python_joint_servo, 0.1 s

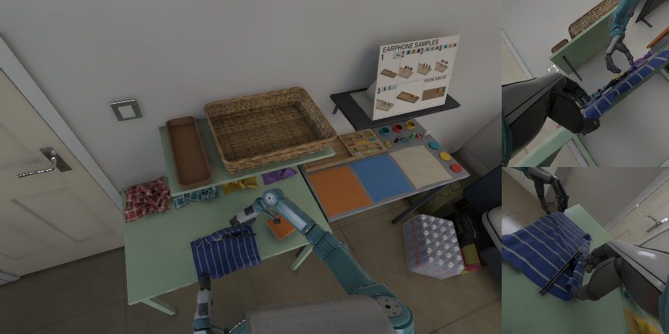R joints 55 12 -42 57 76 -70 -67, 554 -52 40, 0 11 -99, 7 99 11, 43, tips 15 18 124, 21 76 125, 4 76 125. L joints -23 15 -19 102 29 23 -22, 382 148 5, 76 -20 -61, -61 10 -79, 41, tips 16 -19 124, 21 -74 125, 4 -75 125. Torso joints 279. Base. Camera 156 110 1095, 53 -23 -81, -32 -95 6
right.servo_j([0.959, 0.209, -0.738, 0.991, 1.323, -1.230, -1.171])
right.gripper.move(0.043)
right.move_thumb(0.015, 0.018, 0.124)
right.move_index(0.021, 0.076, 0.125)
right.move_middle(0.004, 0.076, 0.125)
left.servo_j([-0.394, 0.257, -0.333, 1.784, 0.505, 0.405, -0.384])
left.gripper.move(0.041)
left.move_thumb(0.016, -0.019, 0.124)
left.move_index(0.021, -0.074, 0.125)
left.move_middle(0.004, -0.075, 0.125)
torso.move(0.279)
base.move(0.000, 0.000, 0.000)

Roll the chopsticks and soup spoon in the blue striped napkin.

right.servo_j([1.061, 0.113, -0.762, 0.783, 1.294, -1.223, -1.222])
right.move_middle(0.004, 0.075, 0.125)
left.servo_j([-0.394, 0.258, -0.333, 1.784, 0.505, 0.406, -0.383])
left.move_index(0.021, -0.075, 0.125)
left.move_middle(0.004, -0.074, 0.125)
